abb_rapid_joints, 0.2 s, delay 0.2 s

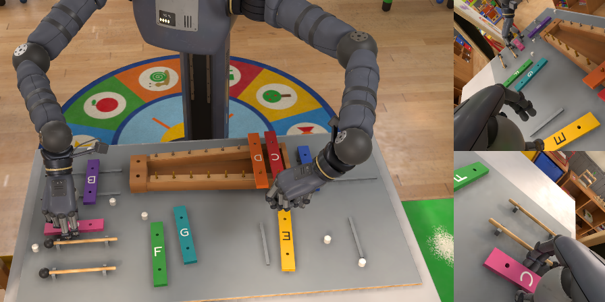R joints 67 21 -71 68 51 -57 26, 692 -73 22, -1 0 -100, 93 36 -1, 35, tips 15 22 124, 23 72 125, 6 72 125, -10 40 66, -22 39 59. L joints 93 59 -96 57 130 -80 -80, 579 423 140, 0 0 -100, -27 96 0, 35, tips 16 -22 124, 23 -72 126, 6 -72 125, -10 -40 66, -21 -39 60. Torso joints 635. Camera 1389 499 1104, -68 -19 -71, -28 96 1
T_ROB_R: MoveAbsJ [66.9,20.7,-71.0,67.6,51.1,-57.1,26.3], vmax, fine, tool0;
T_ROB_R: g_MoveTo 35.0;
T_ROB_R: Set_thumb [14.6,21.7,124.2];
T_ROB_R: Set_index [23.3,71.8,125.0];
T_ROB_R: Set_middle [6.3,71.7,125.0];
T_ROB_R: Set_ring [-9.8,40.3,66.1];
T_ROB_R: Set_little [-21.5,39.2,59.3];
T_ROB_L: MoveAbsJ [92.8,58.8,-96.0,56.9,129.6,-80.4,-80.4], vmax, fine, tool0;
T_ROB_L: g_MoveTo 34.9;
T_ROB_L: Set_thumb [15.5,-21.8,124.5];
T_ROB_L: Set_index [23.3,-71.7,125.8];
T_ROB_L: Set_middle [6.5,-71.7,124.7];
T_ROB_L: Set_ring [-9.5,-39.7,65.6];
T_ROB_L: Set_little [-21.0,-39.4,59.5];
Set_torso [634.5];

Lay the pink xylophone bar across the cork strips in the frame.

T_ROB_R: MoveAbsJ [66.9,20.6,-71.1,67.5,51.1,-57.0,26.3], vmax, fine, tool0;
T_ROB_R: g_MoveTo 22.5;
T_ROB_R: Set_thumb [14.7,26.7,124.3];
T_ROB_R: Set_index [23.3,65.1,125.0];
T_ROB_R: Set_middle [6.3,65.5,125.2];
T_ROB_R: Set_ring [-9.8,40.3,66.2];
T_ROB_R: Set_little [-21.2,39.0,59.3];
T_ROB_L: MoveAbsJ [92.8,58.7,-96.0,56.8,129.6,-80.4,-80.4], vmax, fine, tool0;
T_ROB_L: g_MoveTo 34.4;
T_ROB_L: Set_thumb [15.4,-21.5,124.5];
T_ROB_L: Set_index [23.3,-71.8,125.8];
T_ROB_L: Set_middle [6.5,-71.3,124.7];
T_ROB_L: Set_ring [-9.7,-40.1,65.0];
T_ROB_L: Set_little [-21.3,-39.1,58.9];
